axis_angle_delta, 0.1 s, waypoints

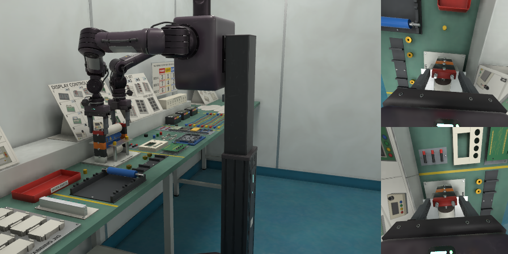R 536 -110 162, -1 0 -100, -100 0 1, 71. L 537 68 162, -1 0 -100, 100 -1 -1, 70. Base. Camera -420 1302 525, 37 -90 -22, -93 -38 -1

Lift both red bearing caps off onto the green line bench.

right position: 0.0 0.0 0.0; rotation: 0.08 -0.80 0.59 0.4; gripper: 4.9
left position: 0.0 0.0 0.0; rotation: -0.08 -0.84 0.54 0.3; gripper: 4.7
base: -0.1 -0.1 0.0
